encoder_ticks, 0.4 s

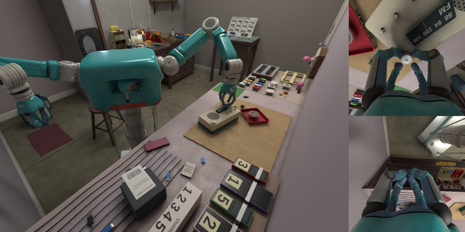R joints 106 90 -84 124 113 -88 -33, 369 -318 177, 0 1 -100, 3 100 1, 5, tips 0 -9 124, 9 0 124, 0 9 123, -9 0 123. L joints 46 133 -68 120 -64 61 -61, 248 570 87, 0 0 -100, 52 -86 0, 33, tips 0 23 123, 23 0 123, 0 -23 123, -23 0 123. Torso joints 338. Base. Camera 984 138 598, -79 13 -60, 18 98 -2
3249,3068,1098,3457,3332,1045,1669,5,0,-9,124,9,0,124,0,9,123,-9,0,123,2576,3556,1274,3409,1316,2738,1359,33,0,23,123,23,0,123,0,-23,123,-23,0,123,338,0,0,2048

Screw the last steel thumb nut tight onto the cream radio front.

3249,3068,1097,3457,3332,1046,1669,4,0,-9,123,10,0,123,0,9,123,-9,0,123,2572,3553,1271,3410,1312,2730,1371,25,0,16,123,18,0,123,0,-18,123,-18,0,123,338,0,0,2048
